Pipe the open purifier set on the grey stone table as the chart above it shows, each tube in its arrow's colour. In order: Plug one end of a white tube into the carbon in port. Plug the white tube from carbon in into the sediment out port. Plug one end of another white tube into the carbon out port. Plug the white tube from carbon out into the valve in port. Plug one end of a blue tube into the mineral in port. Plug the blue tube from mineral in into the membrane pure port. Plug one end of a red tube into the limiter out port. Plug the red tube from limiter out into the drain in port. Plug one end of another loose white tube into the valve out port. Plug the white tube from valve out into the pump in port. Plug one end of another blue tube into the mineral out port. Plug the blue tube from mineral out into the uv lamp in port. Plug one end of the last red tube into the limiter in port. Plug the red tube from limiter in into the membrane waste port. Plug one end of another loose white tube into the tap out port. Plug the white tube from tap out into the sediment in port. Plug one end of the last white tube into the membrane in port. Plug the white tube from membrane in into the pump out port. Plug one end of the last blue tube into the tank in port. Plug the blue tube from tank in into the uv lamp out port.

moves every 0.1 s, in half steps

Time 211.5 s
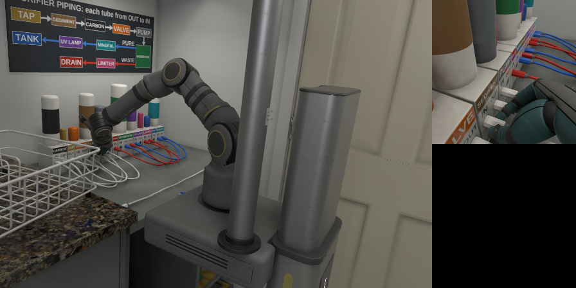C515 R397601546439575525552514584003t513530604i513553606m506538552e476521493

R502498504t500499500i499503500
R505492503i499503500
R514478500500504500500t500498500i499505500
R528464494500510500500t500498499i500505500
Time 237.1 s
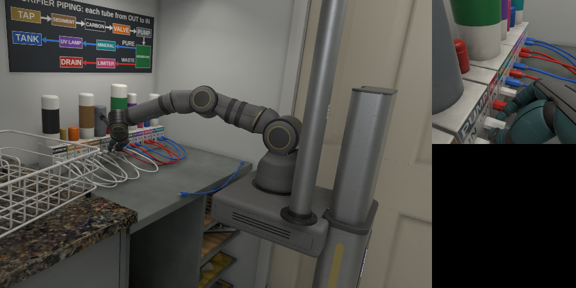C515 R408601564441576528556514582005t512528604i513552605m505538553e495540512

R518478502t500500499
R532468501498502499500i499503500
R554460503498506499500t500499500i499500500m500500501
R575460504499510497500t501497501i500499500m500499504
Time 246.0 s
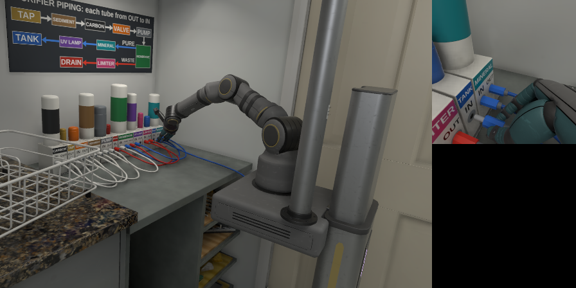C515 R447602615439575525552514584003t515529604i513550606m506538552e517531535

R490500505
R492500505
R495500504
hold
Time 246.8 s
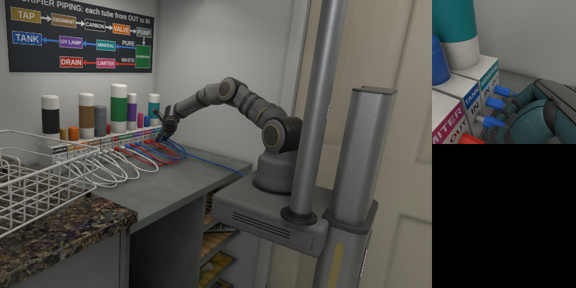C515 R445602616439575525551514585003t514529604i513550606m506538552e517533535

R489498507
R484498507t502519493i504479491m500500501
R480498506499500502500t503523491i505476489
R477500502t503526488i505473486
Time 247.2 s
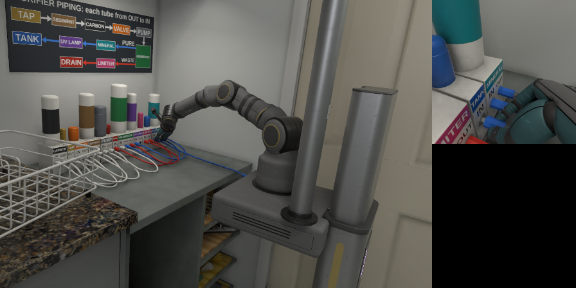C515 R443602617439575524551514585002t513529604i513550606m506538552e516535536

R476500501500498504500t504529486i506470484
R471500501t505531484i507467481
R469500500t506532483i508466479
R471500498
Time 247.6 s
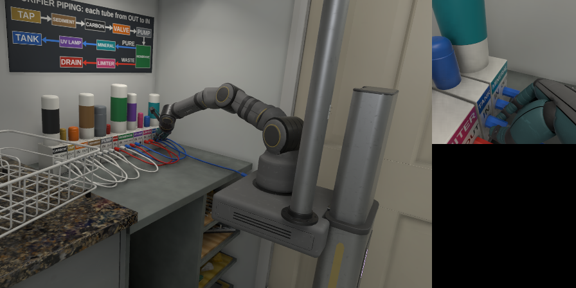C515 R442602618438575524551515584001t512531603i513551606m506538552e515538536

R470498495501496503500t505531483
R469500497
R469498497500496504500
hold
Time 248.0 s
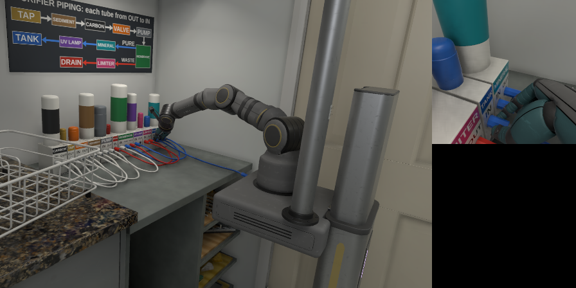C515 R441601618438575524552515584000t510533603i513553606m506538553e514539536

R476498497501496503500
R482500498
R490500501502496501500
R494502501503496499500
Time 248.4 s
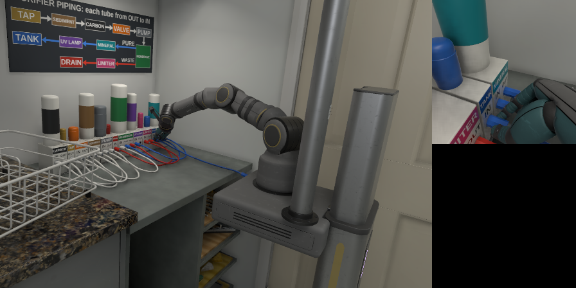C515 R441601618438575524551515584000t511533603i513553606m506538553e515538536

R500502504501498498500
R502502504
R502502504
hold
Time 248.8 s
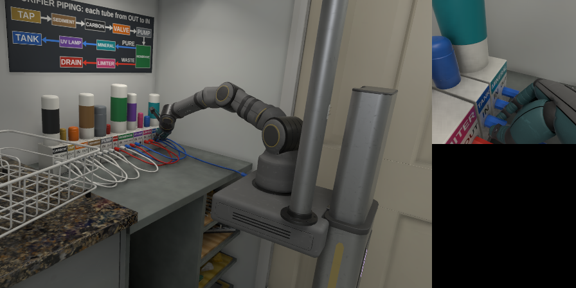C515 R442602618439575524551514585001t513531604i513551606m506538553e515537536

hold
hold
R501500503501500498500t501517493i503481492
Rt500501500i500501500
Rt500499500
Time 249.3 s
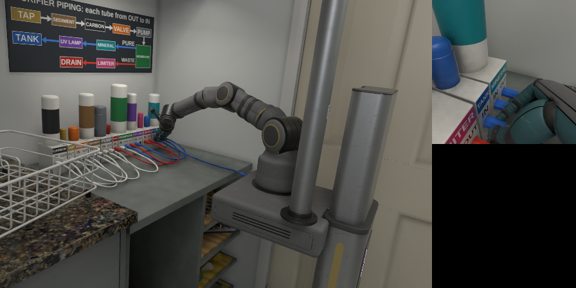C515 R442602618439575525551514585003t513529604i513552606m506538553e515537536

Rt500499500i500502500
R503496502t500499500i500502500
R507488500t500498500i500504500
R521472497t500498499i499505500
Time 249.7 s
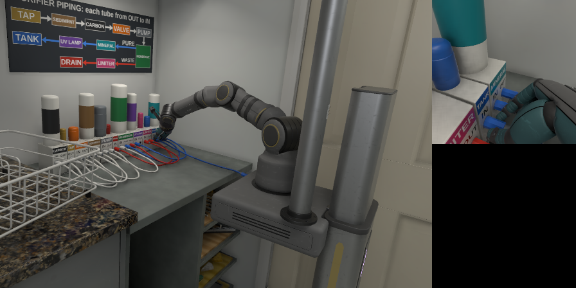C515 R442601618439575525551513585006t513527604i513554606m506538553e516536536

R538458488
R559452473501498498500t500498500i500501500m500500502
R579456460i500499500m500499504
R595466449504498498500i500498500m500497505
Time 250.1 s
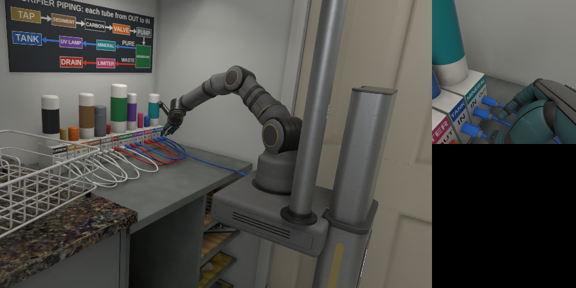C515 R451594614439575525551513585009t513525604i512556606m506538554e522523533

R607474441504500498500m500499504
R610484436505500496500i500498499
R611490435503500495500m499500502
R611498435503498495500
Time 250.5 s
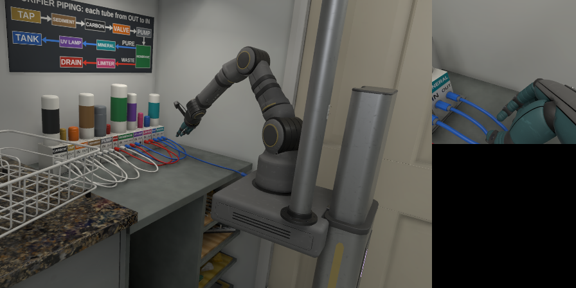C515 R472590602441576527551509586008t513525604i513554605m505536558e529506523

R611502435505498496500m500500502
R611506435505498496500m500500502
R609508434505498496500
R608512435505498496500m500500502
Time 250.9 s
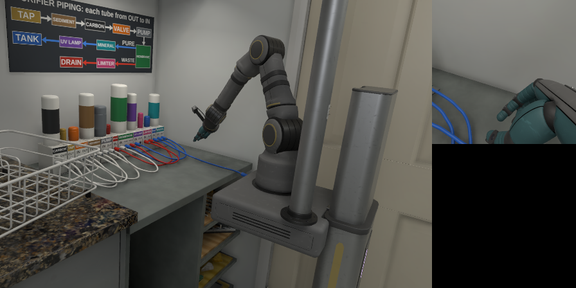C515 R491591591442576529550505587008t513525604i513554605m505536560e538498515

R606516436505498496500
R598518441505498496500
R588518446503500495500m500501501
R572520455502500497500
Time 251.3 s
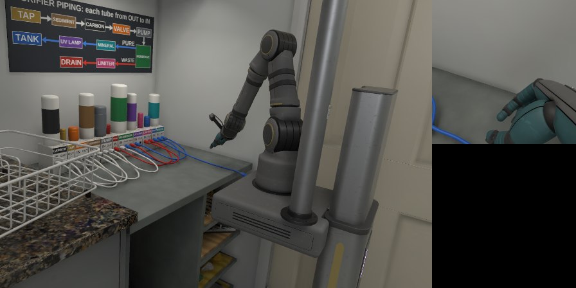C515 R508594581443576531549501587008t513525604i513554605m506536562e545493508

R557520465502500497500
R536520480
R520516491
hold
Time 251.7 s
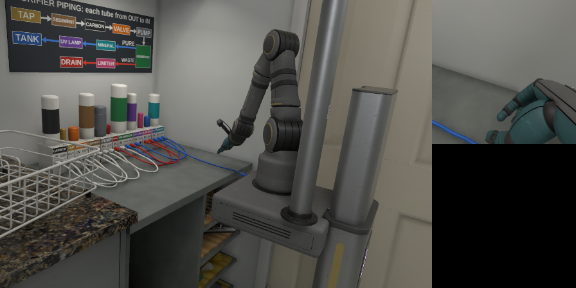C515 R514597577444577532549500587008t513525604i513554605m506537562e547493508

hold
hold
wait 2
R498518499500502500500t500501500i500499500
R498538496500504500500t501505499i501495499
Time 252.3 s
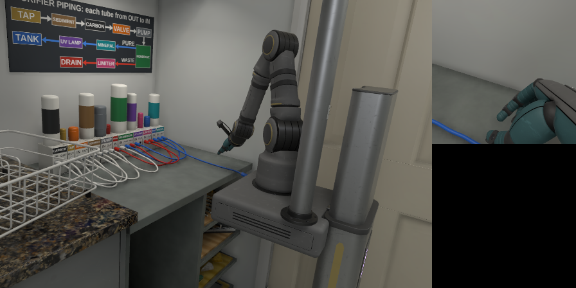C515 R514598577444577532549500587008t513525604i513554605m506537562e547493509

R498558496500506500500t500501500i500499500
R498566496500508500500t501506499i501494499
R499558497t501513496i502487496m500500497
R498544499t500501500i500499500m499500500
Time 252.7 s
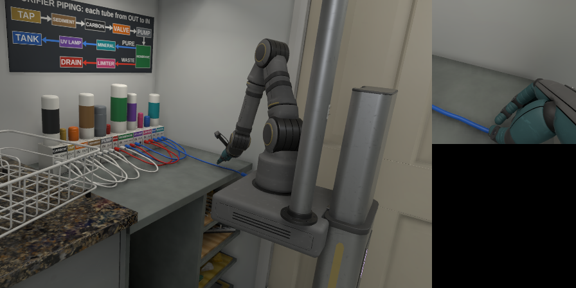C515 R514609576445577534553500585000t514534602i514545603m506537561e543499520

R500528500t499495501i499505501m500500501
R500518500
R500510500m500500501
Rt500498501i500502501
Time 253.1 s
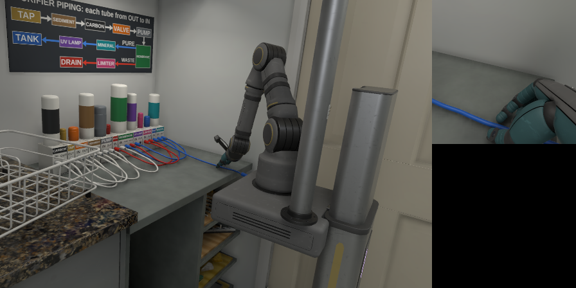C515 R514612576446577534553500585004t513528604i513552605m505537562e542502524

hold
Rt499498501
hold
Rt499501500i500498500
Rt499504500i500495500
hold
Rt499504500i500494500
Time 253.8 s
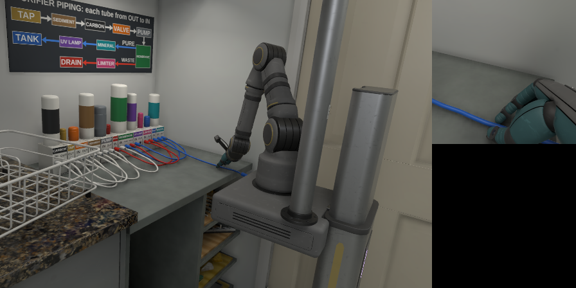C515 R514612576445577534553500585002t514529604i513550606m505537562e542502524

Rt499505500i501494500
Rt499505500i501494499
Rt499505500i501493499
Rt499506500i501492498
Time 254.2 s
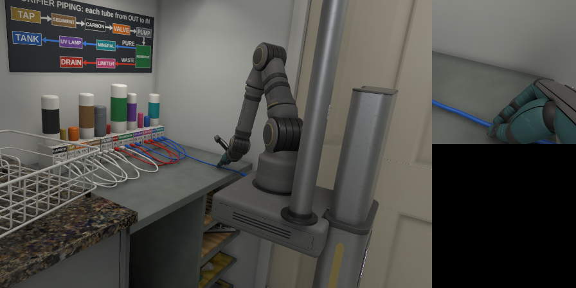C515 R514612576445577534553500585000t514532605i514546606m505537562e542502524

Rt499506499i501496499
Rt500516494i503483494m500500499
R496504502t502529486i506470485m500500497
Rt504538477i508462475
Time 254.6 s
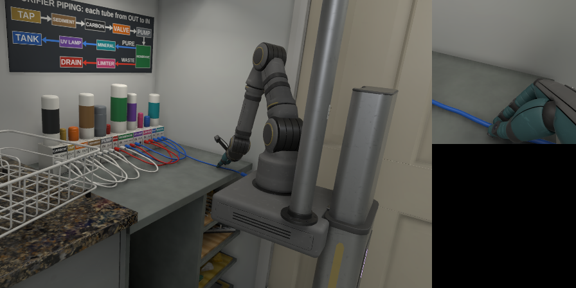C515 R514612576445576534553500585000t514532606i514545606m505537561e542502524

Rm500500497
Rm500500497
hold
R496498502m500500497
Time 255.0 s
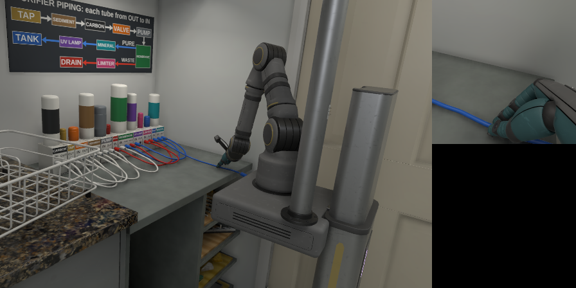C515 R514612576445577534553500585000t514533606i514545606m505537558e542502524

R496494502500502500500
R494482501m500500497
R494472499500504500500t503533483i507468482
R493462493500506500500t501525489i504475488m500500498
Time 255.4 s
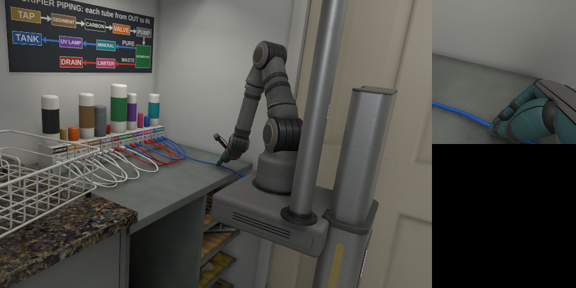C515 R513610576446576535554500584000t514533606i514545606m505537555e542501521

R489460488500510500500t501521491i504480491m500500498
R480462478500518500500m500501498
R470468465500524500500
R461474452500532500500i504479491
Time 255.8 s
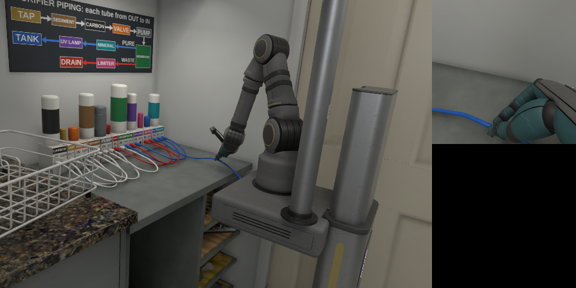C515 R511603573449576540561500579000t514533606i514545606m505538553e541496513

R454480445500536500500t502525489i505476488
R449486442500540500500t502528487i506472486
R447494446499542502500t503531484i507469483
R446498450500544500500t503534482i507467480
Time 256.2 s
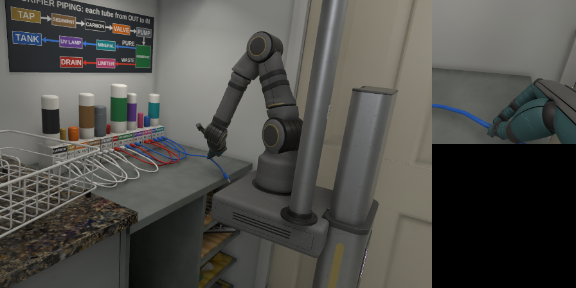C515 R503600564459576551577500563000t514532606i514545606m505538552e535496509

R444502454500546500500t504537479i508464477e451530522
R443504455500546500500t502531484i506470483e446536526
R442504457500544500500t501524490i504477489m500500499e444540526
R440506460502544501500t501521491i504479491
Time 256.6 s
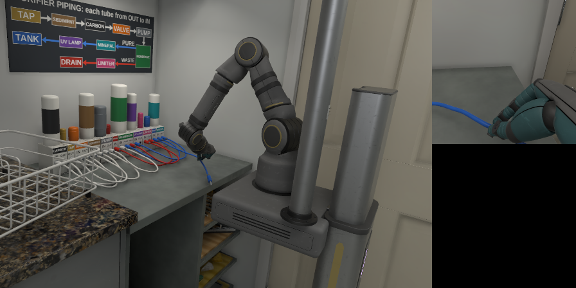C515 R493600556474576560592500540000t514532606i514545606m505538552e525502513

R438508464502542501500
R436514467502542501500m500500501
R432516470502542501500i504480491
R431518474502540501500
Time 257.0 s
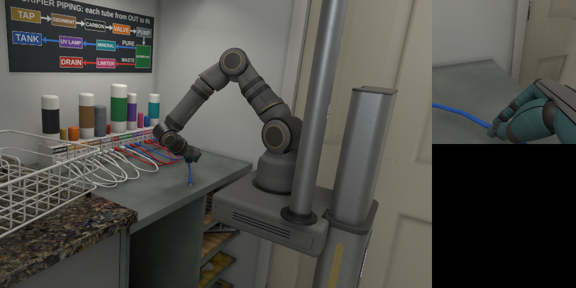C515 R484602551488575565598500519000t514532606i514545606m505538552e514511516

R433518475502538501500
R442520480502534501500
R451522484500528500500
R466526491500520500500
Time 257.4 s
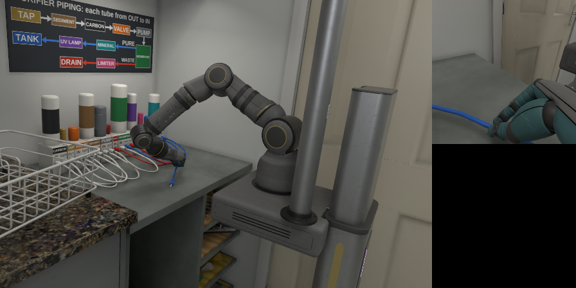C515 R472606546504574567600500494000t514532606i514545606m505538553e504523516

R478526494500512500500
R488526497502508501500
R490522496501506503500
R494518499
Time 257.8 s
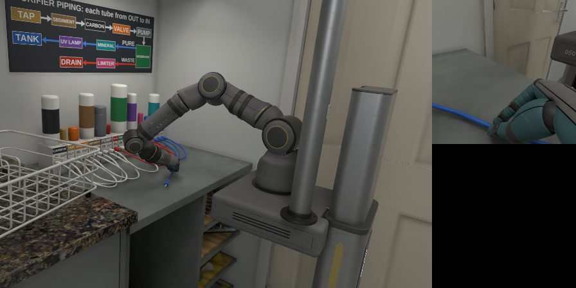C515 R469610545509574567599500487000t514532606i514545606m505538553e501530516

R496512500
hold
R499502502500500500500
hold
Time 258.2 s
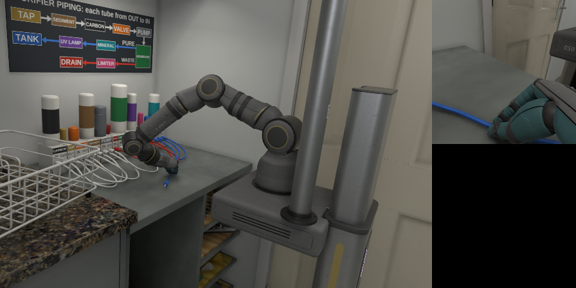C515 R469612545509574567599500486000t514532606i514545606m505538553e500531516

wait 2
Rt501519493i504482493m500500501
Rt500508497i502493497m500499504
Rt499495499i500506499m500498507
Rt499491499i499514500m500500506
